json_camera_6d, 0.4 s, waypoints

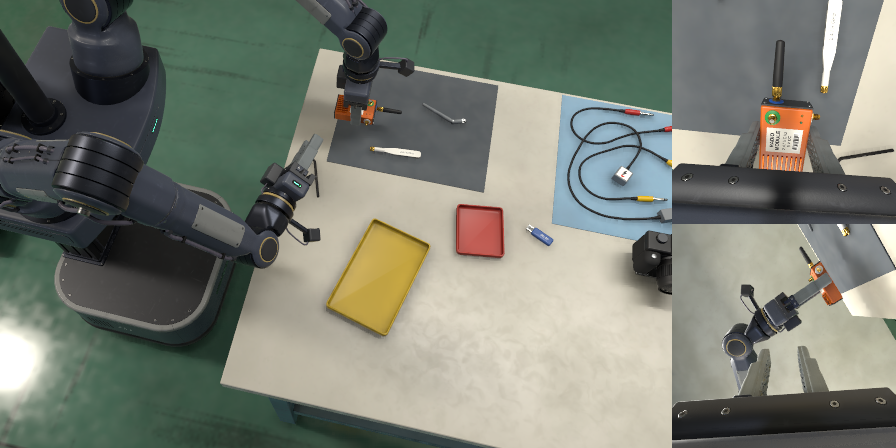R -46 -145 1122, 43 -82 39, -45 18 88, 30. L 47 -243 1287, -1 42 91, -19 89 -42, 49. Camera 1133, 1 -42 -91
{"right": {"position": [-0.046, -0.145, 1.122], "rotation": [0.784, 0.548, 0.291, -0.449, 0.178, 0.876], "gripper": 0.030}, "left": {"position": [0.047, -0.243, 1.287], "rotation": [0.982, 0.173, -0.074, -0.188, 0.889, -0.418], "gripper": 0.049}}

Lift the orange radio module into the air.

{"right": {"position": [-0.043, -0.151, 1.125], "rotation": [0.780, 0.550, 0.300, -0.457, 0.173, 0.872], "gripper": 0.030}, "left": {"position": [0.019, -0.258, 1.204], "rotation": [0.760, 0.591, -0.268, -0.649, 0.686, -0.327], "gripper": 0.039}}
